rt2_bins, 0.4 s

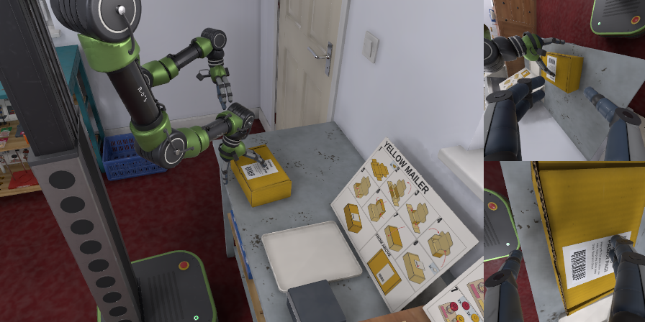R 420 27 61, 34 1 -94, 94 0 34, 126, tips 0 -75 145, 12 77 146, -12 77 146. L 424 256 218, 1 -74 -67, -1 67 -74, 59, tips 0 39 146, 12 -38 147, -12 -38 146. Base. Camera 121 -993 977, 21 74 -63, 95 -30 -3

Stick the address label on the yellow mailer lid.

0 126 126 153 128 126 131 4 128 128 128 128 126 129 128 126 129 117 139 133 128 128 128 55 128 147 128 128 109 128 128 109 128 128 128 128
